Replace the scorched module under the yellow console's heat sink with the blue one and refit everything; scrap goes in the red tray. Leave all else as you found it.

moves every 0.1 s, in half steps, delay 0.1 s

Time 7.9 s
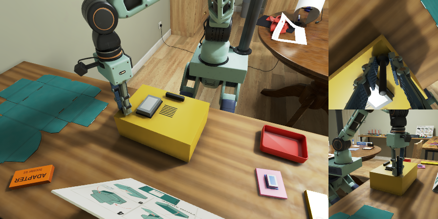C545 R463605361500600500435500576024e537518406

hold
R500500500500492500500
R500500500500450500500
R500500500501404502500
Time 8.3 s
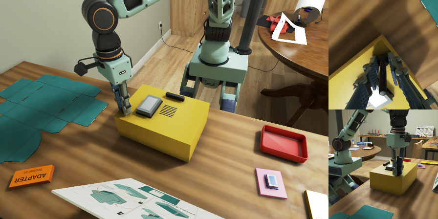C545 R463605361500600500433500574022e537518406

R500500500501386502500
R500500500501382502500
R500500500501380502500
R500498500501382502500
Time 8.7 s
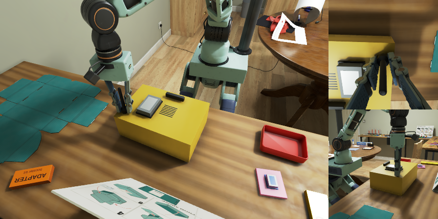C545 R463605361500600500400500505022e533516410

R500498500500382500500
R500498500500380500500
R500498500498380501500
R500498500498380501500
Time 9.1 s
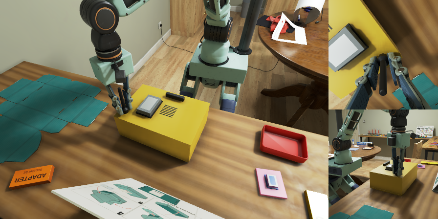C545 R463605361500600501433501426022e530515414

R500498500498382501500
R500498500498382501500
R500498500498380501500
R500498500500380500500
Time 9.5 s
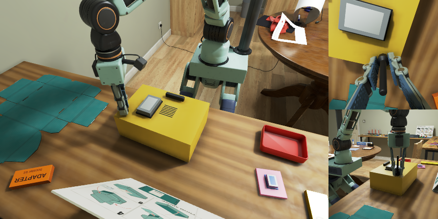C545 R463605361500600501517500401022e526514418

R500498500500380500500
R500498500500380500500
R500498500500380500500
R500498500500380500500
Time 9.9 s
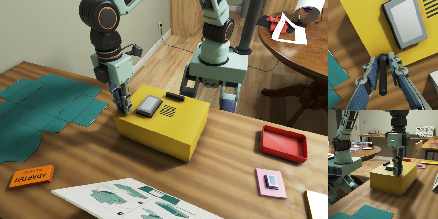C545 R463605361500600501587500451022e523513422

R500496500500380500500
R500496500500382500500
R500496500500382500500
R500496500500382500500
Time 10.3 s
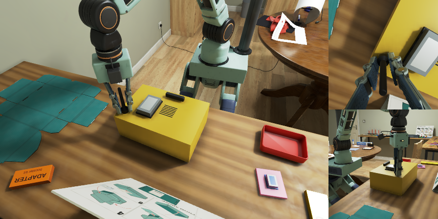C545 R463605361500600500592500538022e519513425

R500496500500380500500
R500496500501380502500
R499496498499380503500
R499496498500380500500
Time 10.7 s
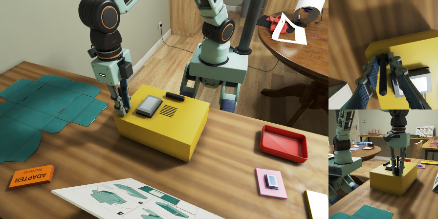C545 R463605361500600501528499596022e515514428

R499496498500380500500
R499496498500388500500
R499496498500412500500
R499496498500438500500
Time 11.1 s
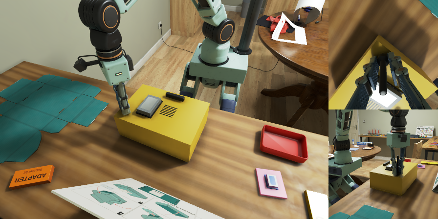C545 R463605361500600500445500583022e512515431

R499496498500458500500e476508518
R499496498498476501500
Re488504511
hold
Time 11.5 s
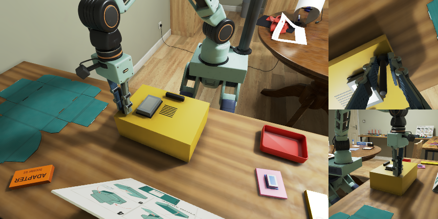C545 R463605361500600500419500559022e508516434

hold
R500500500500500500500
hold
hold
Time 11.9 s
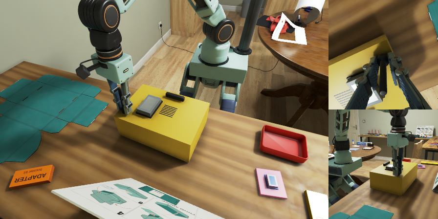C545 R463605361500600500419500558022e507517435

hold
R500500500500500500510
R500500500500500500508
hold
hold
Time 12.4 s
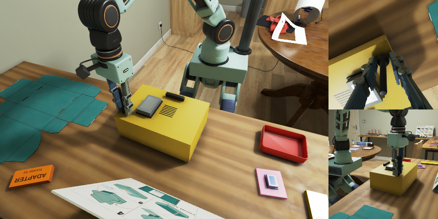C545 R463605361500600500419500558031e507517435

R500500500500504500500
R500498500500542500500
R500498500498588501500
R499498498498614501500
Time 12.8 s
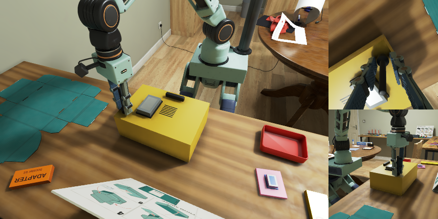C545 R463605361500600500433500574031e508516434

R500498500500620500500
R500500500499622498500
R500500500499620498500
R500500500500618500500
